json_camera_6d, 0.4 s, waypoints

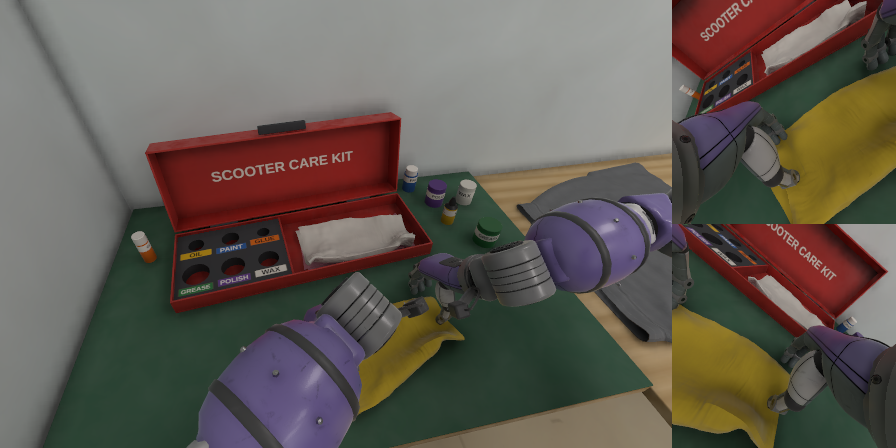R 172 146 624, -1 74 68, -42 -62 67, 57, tips 15 11 124, 21 83 125, 4 83 125, -13 84 122. L 7 212 546, 9 84 53, 46 43 -77, 52, tips 15 -13 124, 21 -80 125, 4 -80 125, -12 -81 122. Base. Camera 550, 0 -73 -68
{"right": {"position": [0.172, 0.146, 0.624], "rotation": [-0.908, 0.276, -0.315, -0.419, -0.616, 0.667], "gripper": 0.057, "thumb": [0.015, 0.011, 0.124], "index": [0.021, 0.083, 0.125], "middle": [0.004, 0.083, 0.125], "ring": [-0.013, 0.084, 0.122]}, "left": {"position": [0.007, 0.212, 0.546], "rotation": [0.881, -0.316, 0.352, 0.464, 0.432, -0.774], "gripper": 0.052, "thumb": [0.015, -0.013, 0.124], "index": [0.021, -0.080, 0.125], "middle": [0.004, -0.080, 0.125], "ring": [-0.012, -0.081, 0.122]}, "base": [0.000, 0.000, 0.000]}

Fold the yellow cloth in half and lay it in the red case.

{"right": {"position": [0.172, 0.146, 0.624], "rotation": [-0.908, 0.276, -0.315, -0.419, -0.616, 0.667], "gripper": 0.057, "thumb": [0.015, 0.011, 0.124], "index": [0.021, 0.083, 0.125], "middle": [0.004, 0.083, 0.125], "ring": [-0.013, 0.084, 0.122]}, "left": {"position": [0.007, 0.214, 0.547], "rotation": [0.880, -0.318, 0.354, 0.467, 0.431, -0.772], "gripper": 0.052, "thumb": [0.015, -0.013, 0.124], "index": [0.022, -0.080, 0.125], "middle": [0.004, -0.080, 0.125], "ring": [-0.013, -0.080, 0.122]}, "base": [0.000, 0.000, 0.000]}
